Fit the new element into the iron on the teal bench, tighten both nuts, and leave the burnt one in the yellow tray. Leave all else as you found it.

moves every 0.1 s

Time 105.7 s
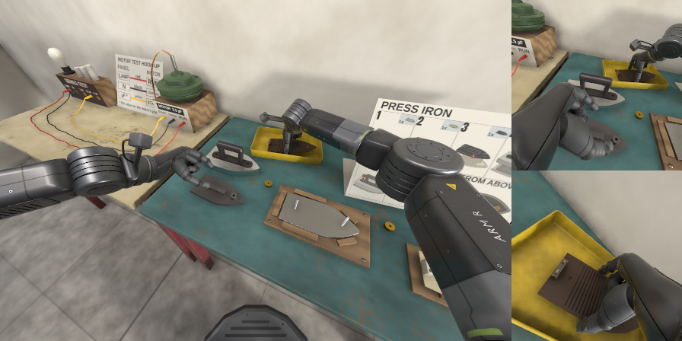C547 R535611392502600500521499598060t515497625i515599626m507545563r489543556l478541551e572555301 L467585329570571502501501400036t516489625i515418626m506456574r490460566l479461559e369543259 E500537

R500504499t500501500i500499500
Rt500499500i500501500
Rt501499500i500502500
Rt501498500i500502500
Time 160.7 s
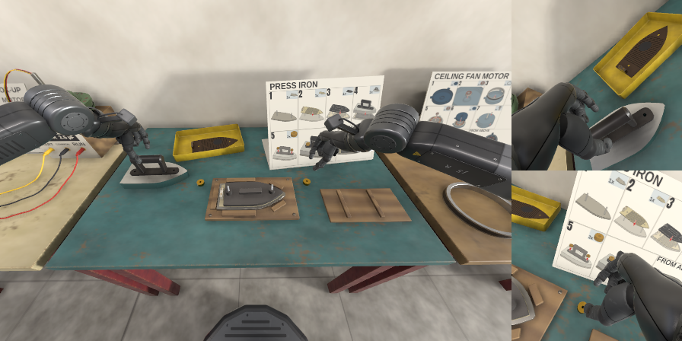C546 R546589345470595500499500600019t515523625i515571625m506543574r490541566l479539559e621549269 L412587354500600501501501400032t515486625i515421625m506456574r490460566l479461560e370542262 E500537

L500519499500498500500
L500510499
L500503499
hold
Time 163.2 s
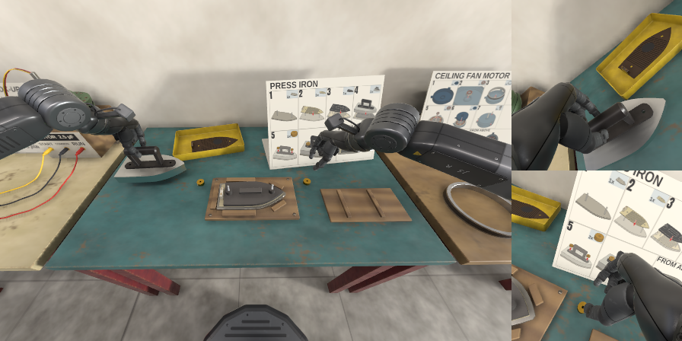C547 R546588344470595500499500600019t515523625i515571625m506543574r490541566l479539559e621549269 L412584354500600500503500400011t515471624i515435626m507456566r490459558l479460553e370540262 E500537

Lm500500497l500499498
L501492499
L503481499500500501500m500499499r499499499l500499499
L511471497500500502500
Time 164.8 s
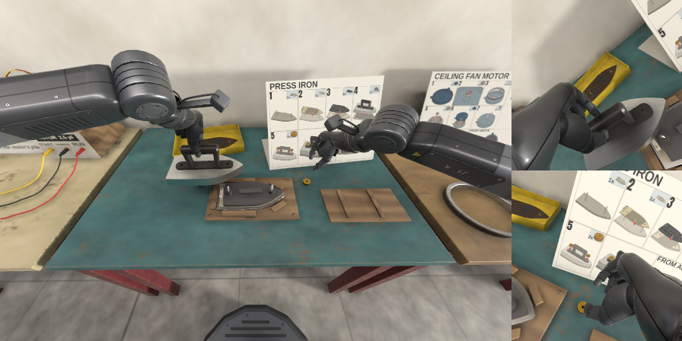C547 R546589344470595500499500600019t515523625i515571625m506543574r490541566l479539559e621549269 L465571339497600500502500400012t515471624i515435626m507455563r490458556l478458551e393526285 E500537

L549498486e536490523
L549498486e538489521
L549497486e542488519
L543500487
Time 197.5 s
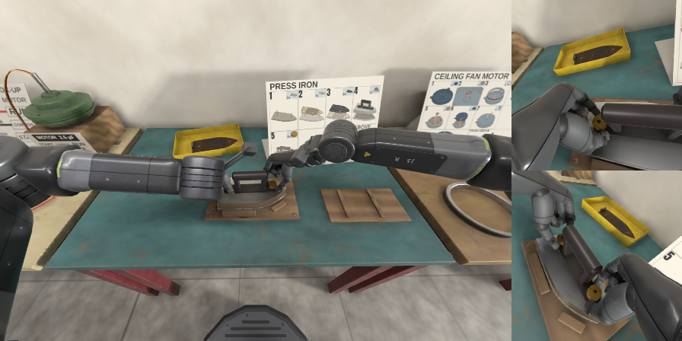C546 R514598331479596480432500574013t515528624i515568625m507543574r490540565l479539559e608542283 L479598329525595517560499420015t515473625i515430625m506457574r491460566l478461559e405546297 E500537

R499498500500484501500t501512497i502486497m500500497r500500497e497519504 L502499498500472502500i500504499e534489516
R500498498500499500500m500500497r500500497 L499499498499501501500t500494498i500509498m500500498r500500498l501500499
R500498497500516499500t500510497i501488497m500500497r500500497l501501498 L498499500499532500500t501489497i501513497m500500497r500500497l501500497
R500499497500528499500t500511497i501487496m500500497r500500497l501501498e506489494 L497499500500551500500t501489497i502514497m500500497
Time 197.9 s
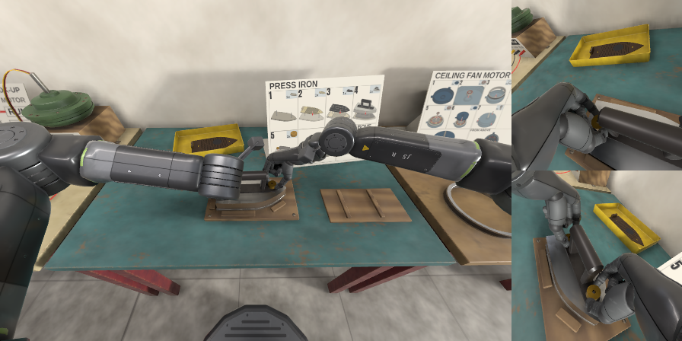C547 R513598330479595479429500571008t515532623i516566625m506543570r490540562l479540556e607545283 L479598329522596518564500423008t515468623i515434625m506457572r491460564l479461558e407543297 E500537

R501499497500534499500t501510497m500500497l501501498 L498499501500557500500t501492498i502511498m500500497r499500497l501500497
R501500497500536500500m500500497r500500497l500500498e500501500 L499499501500555500500t500490497i502512497m500500497r499500497
R501500497500541500500m500500497l500500498e494510506 L500499501500552499500t500489497i501513497m500500497r500500497l500500498
R501499496500545500500 L501499501500546499500m500500497r500499497l500500498
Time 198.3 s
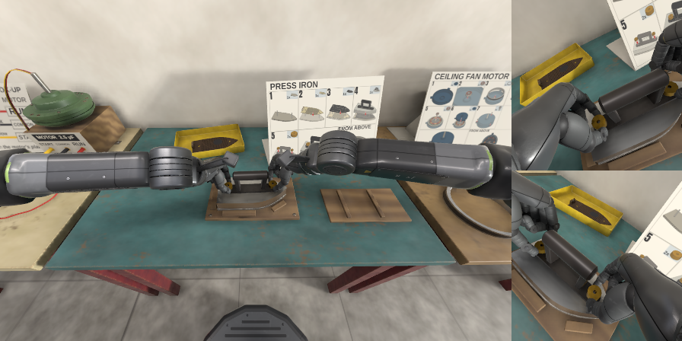C547 R514598331472595491473501596008t515532623i515565625m507544566r490540559l479540553e608545283 L480598329528596497492499400008t516468623i515434625m506457568r490460561l479461555e388544285 E500537

R501499496501550499500m500501497r500501498l500501498 L501499501500541499500m500500497l500500498
R500499496500554499500 L501499501500537499500i502513496m500500497r500499497l500499498
R499499496500558499500e444495533 L501499501500534499500
R499499497500554499500t501508498i501491498e441494529 L502499501501530499500t501492498i502509498
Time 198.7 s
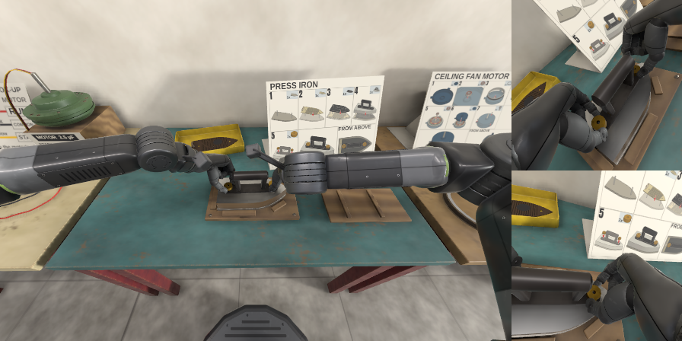C547 R514598330473595513546501589009t515531623i515565625m507545563r490541557l478541552e593545294 L479598329523596482442499418008t515469624i515435625m506457564r490459557l479460552e385544281 E500537

R500498497501536498500t500503500i500498500 L502498500501520499500t500497500i500502500m500500501r500500501l500501501
R501498498500512499500t501500500i500501500m500500501r500500501l500500501e484494506 L501498499500508499500t499500500i500499501
R503499500500480499500t500499500i500501500 L501499498500490500500t499500500i500498500
R503500501500455500500i500501500 L501499498500476501500t500501499i500498499
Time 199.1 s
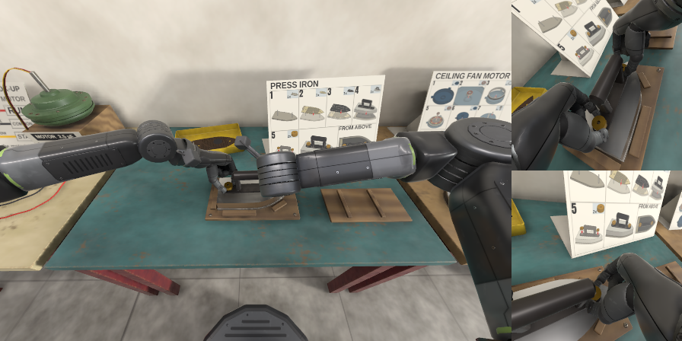C547 R514598330477596518562500578011t515529624i515566625m507544564r490541558l478541552e587542296 L480598329522595480433500426010t515470624i515433626m506457565r490459558l478461553e385544281 E500537

R503499501500445500500 L501499497500468501500t500502499i500498499
R502499501500443500500 L500499497500465500500i500498500
R501499502500448500500t500500499 L499500497500462500500i500499500e505506506
R500499502500453501500 L500499498500459500500t500502500m500500503r500500502l501500502
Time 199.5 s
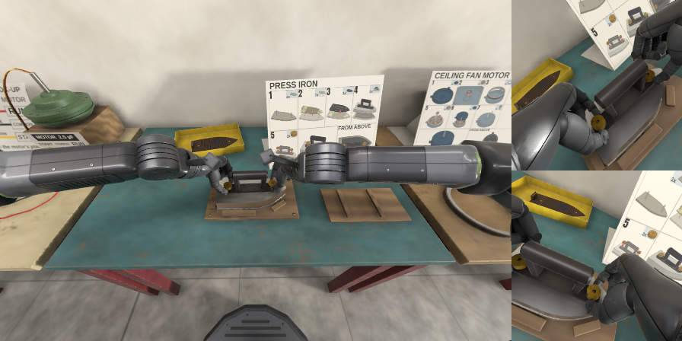C547 R514599330472596497492501600012t515529624i515568625m507545564r490541558l478541552e605543285 L479598329528596492475499403013t515472623i515431625m506457565r490459558l478461553e385543282 E500537

R499498502500458501500i500498499 L500499498500453500500i500501500
R500498501501462501500t500497501i500499500m500499502r500499502l500499502 L501499497501448500500t500502501i500499500m500500505r500501504l500500503
R500498501501465501500t500501501i500501500m500499510r500499508l501498507 L502499496501444501500t500498501i500503500m500500507r500501506l500500505e554501539
R499498501500467502500 L503499496500442501500e562499538
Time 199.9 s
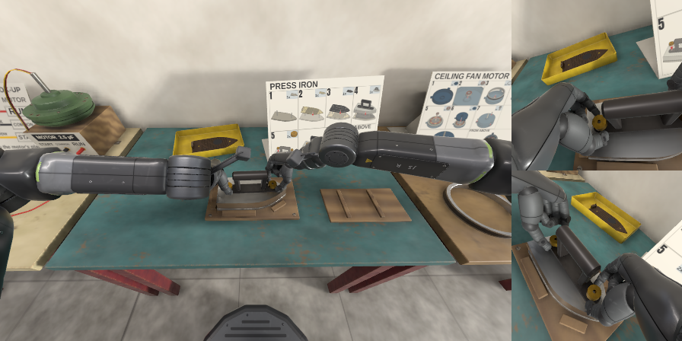C547 R514598331477596482441501580014t515527624i515569625m507543568r490540561l478540555e609543283 L479598329527595513544500410015t515474624i515431625m506457571r490460563l479461557e399545293 E500537

R499498500500474501500t500499501i500499500 L503498497500454501500t500496500i500504500m500499503e552494527
R499498500501484501500t500504499i501493499m500501501r500500501e496514504 L502499497500474501500i500504500e531492514
R499499498501501500500t501510497i502487497m500500497r500500497l500500497 L499499498499505501500i500502500
R500500497500518500500t500499500i500501500m500500501r500500501l500500501 L497500500499535501500t501495498i501506498m500500499r500500499l500500499
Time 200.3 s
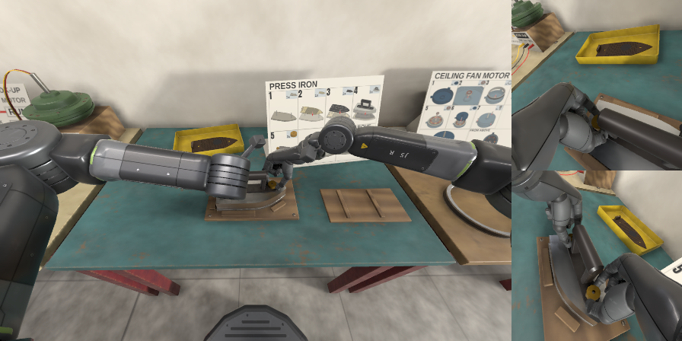C547 R513598331480595478424500565009t515531623i515566625m507544572r490540565l479539559e607547284 L479598329520596522574500433011t515470624i515433626m506456574r490460566l479461559e411543299 E500537

R500499497500529499500t500503500i500497500m500500501r500500501l500500501 L497499501499552500500t501490497i501511497m500500497r500500497l501500497
R500499497500534499500t501508499i501491498m500500498r500501498l500500499 L498499501500557500500t501488496i502513496
R501500497500537500500t502513496i502486496r500500497e499503501 L499499501500555500500m500500497r500500497l501500497e452502464
R501500497500541500500m500500497r500500497l501500497e495513506 L500499501500550499500m500500497r500500497
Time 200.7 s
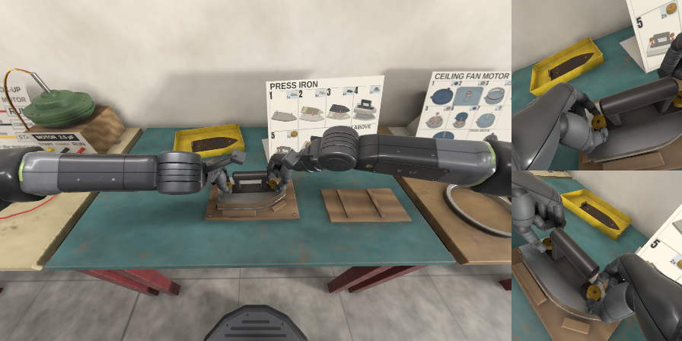C547 R514598331474596488461500592008t515532624i516566625m507544571r490540563l479539557e609543282 L480599329528596502508499400008t516468623i515434625m506456571r490460563l479461556e391544287 E500537

R501500497500546500500t502513496i502486496m500500497r500500497l501501498 L500498501500545499500t500489497m500500497l500500498
R500499497500551500500t501512497m500500497l501501498 L500498501500541499500m500500497r500500497l500500498
R499499497500555500500m500500497r500500497l500500498 L501498501501537499500m500500497l500500498
R499499497500558500500m500500497l500500498e444494532 L502498502501534499500m500500497r500499497l500499498
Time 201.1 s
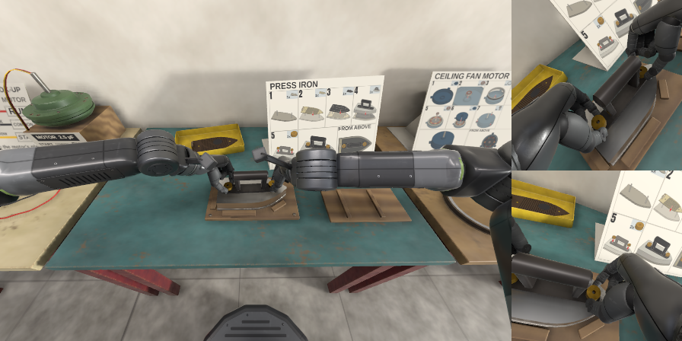C547 R514598330472596508529501596008t515531624i516565625m507544567r491540560l479540555e599547291 L479598329524596485451499413008t515468623i515434625m506456567r491460559l479461554e384543281 E500537

R499499497500553500500t501509498i501492498m500500499e443487527 L502498501500529499500t501493498i501508498m500500499r500500499l500500499
R500499497500534499500t500502500i500498500m500500501r500500501l500500501e460486516 L501498501500520499500t500498500i500502500m500500501r500500501l500500501
R501499498500515499500t501500500i500501500m500500502 L501498500500510499500t500500499i500499500m500500502
Rt501499500i500502500 L502498499t499501500i500498500
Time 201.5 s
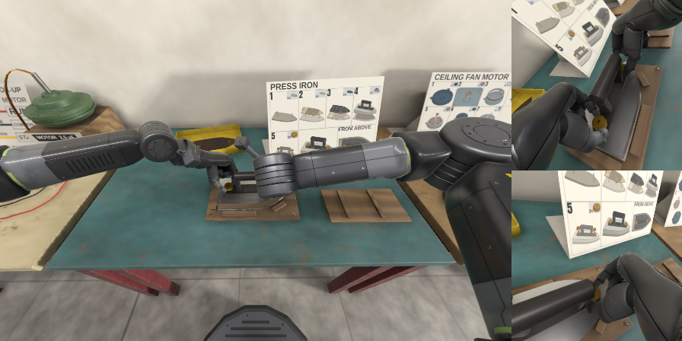C546 R514598330479595522572500569010t515529625i516566625m507544567r491540560l479540555e583543298 L480599329520595478428500431010t516470624i515433625m507456567r491460559l479460554e386545282 E500537

Rt501499500i500502500
Li500499500
Rt500500499
Ri500499500 Lt500499499i500499500
Li500499500
R501499500500493500500 L501499499501497500500t500498499
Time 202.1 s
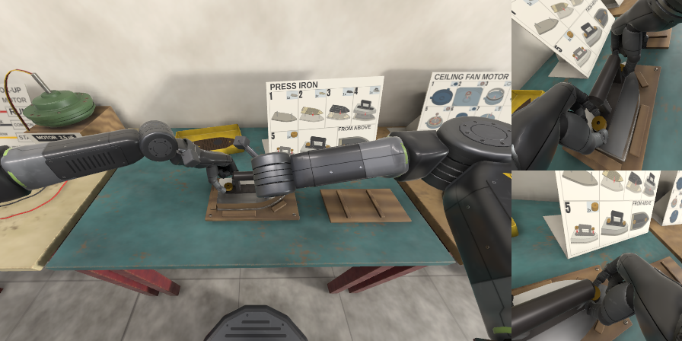C546 R514599330480596521573500569012t515528624i516567625m507544568r491540560l479540555e583543298 L480599329520595478428500431012t515471623i515432625m507456567r491460559l479460554e386545283 E500537

R501499501499473500500 L500499498501485501500i500499500
R502499501499453500500e549494477 L500499497500474501500
R503499501500444501500t500498501m500500501r500500501l501500501 L500499497500468500500i500501500
R502498501501444501500i500501500m500500503r500500502l500500502 L500500497500465500500i500502500
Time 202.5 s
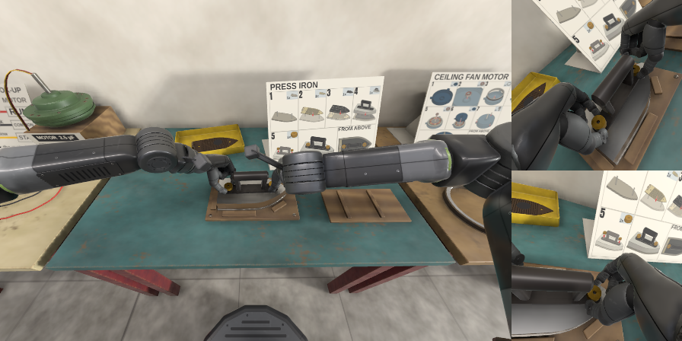C546 R514599331472596506526501596013t515528624i516567625m507544568r491540561l479540555e598541291 L479599329525596486452500413011t515470623i515432625m507456567r491460559l479460554e384542281 E500537

R501499501501450501500t500498500 L500500497500462500500e507509508
R500499501500455501500l500500501e523492482 L500499498500460500500t501500500i500502500
R499498501500460501500 L500499498500455500500
R499497502500464501500i500499500 L500499497501450500500i500503499
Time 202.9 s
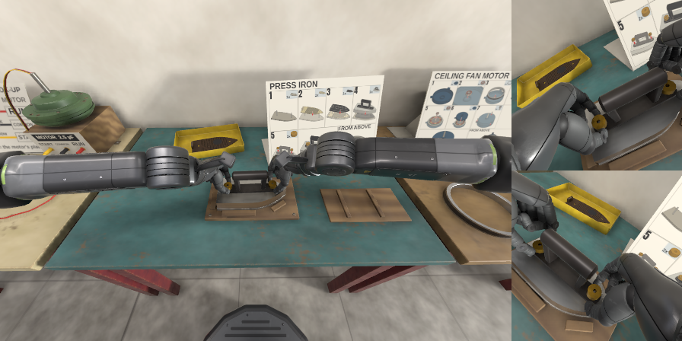C547 R514599330474596488462501593015t515526624i516568625m507544571r491540562l479540557e608539283 L479598329529596501506499400011t515470623i515432625m507456567r491460559l479460554e389545286 E500537

R499497502501466501500t500504501i499500500m499500504r499500504l500499503 L502498496501446500500t500501501i500502500m500500507r499500506l500501505e551501537
R499498501501467502500 L503499497500443500500t500495500i501506499m500500505r499500504l500500504e560502537
R499499500500473501500t500504500 L503499497500453501500t501490497i502512497m500499500r500499500l500499500
R499499499500483501500t500503499i500494499m500501500e497521504 L502499497500472501500t501488497m500500497r500500497l501499497e533499515
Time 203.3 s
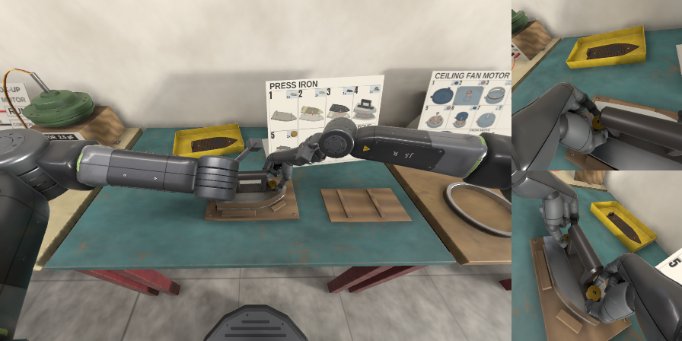C547 R513598331480596478426500567012t515529625i515569625m506543574r490540566l478539560e607542284 L479598329521595522572500430009t515469623i516434625m507456571r490460563l478460557e410546299 E500537

R499499498500499500500t500508498i501488498m500500497r500500498l501501498e502516500 L499499498499502501500t502489497i501513496m500500497r500500497e502486499
R501499498501517500500t501513496i502485496r500500497e506501495 L498499499499532501500i501514496m500500497r500500497l501499498e469485484
R501499497500529499500t501513496i502486496m500500497l501500497 L497499500499551500500m500500497l500500498
R501499497500533499500i502486496m500500497r500500497l501500497e504493496 L498499501499556500500i502513497m500500497r500499497l500500498
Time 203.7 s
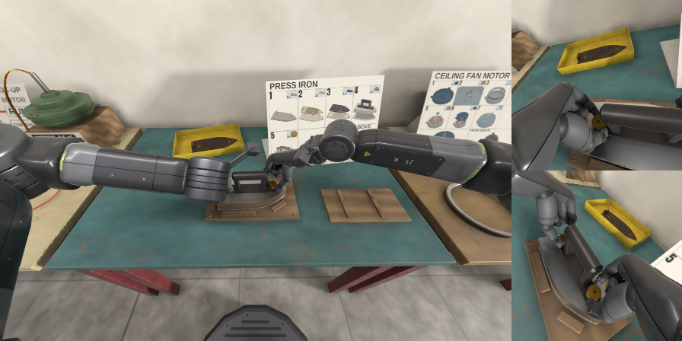C547 R514598331477596481438500578008t515531624i516565625m506544571r490540564l479540557e608544283 L479598329525596514547500412008t516468623i515434625m507456567r490460559l479459554e401542294 E500537

R501499497500536499500i502485496m500500497r500500497 L499499501500555500500m500500497l500500498
R501499497500539500500m500500497r500500497l500500498 L500499501500549500500
R501499497500542500500m500500497r500500497l500500498 L500500501500544499500t500489497m500499498r500499499l500499499
R501499497500547500500 L501500501500540499500
